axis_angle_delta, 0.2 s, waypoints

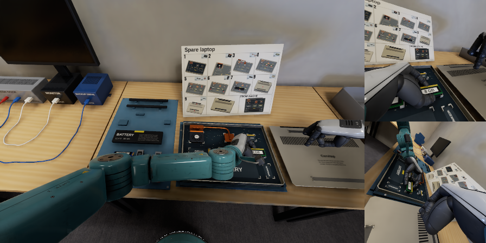R 459 -411 96, 7 12 -99, 49 86 14, 0, tips 21 44 81, 18 48 125, 6 43 75. L 458 -254 30, 0 -77 -64, -100 0 -1, 14, tips 16 -27 124, 16 -66 125, 7 -44 63. Base. Camera 179 3 530, 63 3 -77, 4 -100 0

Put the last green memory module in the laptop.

right thumb: 0.0 0.0 0.0; index: 0.0 0.0 0.0; middle: 0.0 0.0 0.0
left position: 0.0 0.0 -0.6; rotation: 0.54 -0.45 -0.71 0.1; gripper: 0.0; thumb: 0.1 -1.5 -0.4; index: 0.2 1.4 -0.4; middle: 0.0 0.0 0.0
base: 0.0 0.0 0.0
